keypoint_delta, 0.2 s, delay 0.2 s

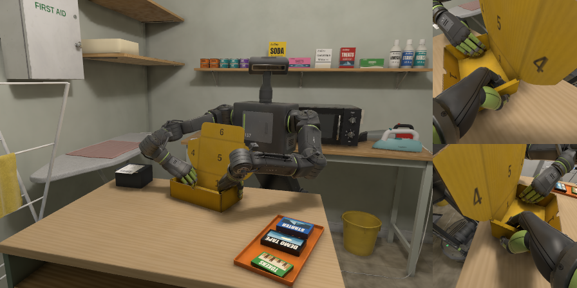R -113 412 1147, 23 87 43, 89 0 -46, 9, tips 16 45 120, 21 69 125, 4 69 124, -12 72 121, -27 72 109. L 86 417 1018, 39 86 32, 74 -9 -66, 4, tips 14 -42 122, 20 -61 125, 4 -61 124, -12 -59 121, -28 -59 109. Base. Camera 445, 0 21 98, 100 -1 0

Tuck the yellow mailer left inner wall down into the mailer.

R496498502508501496493501504t502519491i499484495m500496499r500495499l500497500 L499501501498501502505500496t501473485i500516493m500504499r500502500l500500500 B500500500
